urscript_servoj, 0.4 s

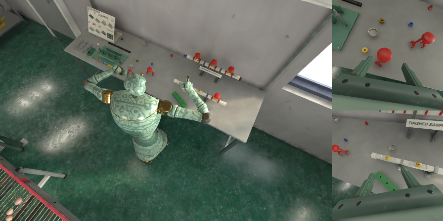R joints 103 98 -84 144 -126 80 16, 389 -345 1105, 60 11 -79, 18 -98 0, 72. L joints 53 68 -53 124 -148 76 19, 500 285 990, 57 -16 -80, -25 -97 2, 82. Torso joints 343. Base. Camera -506 -406 2437, 41 12 -91, 23 -97 -2
servoj([1.8050, 1.7120, -1.4691, 2.5127, -2.2028, 1.3982, 0.2868]) # right
rq_move(89) # right
servoj([0.9281, 1.1867, -0.9242, 2.1617, -2.5837, 1.3344, 0.3300]) # left
rq_move(65) # left
set_torso([0.343])
set_base([0.000, 0.000, 0.0000])

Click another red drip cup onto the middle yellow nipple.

servoj([1.8051, 1.7133, -1.4701, 2.5115, -2.2011, 1.3957, 0.2861]) # right
servoj([0.9269, 1.1724, -0.9382, 2.1561, -2.6625, 1.3770, 0.3788]) # left
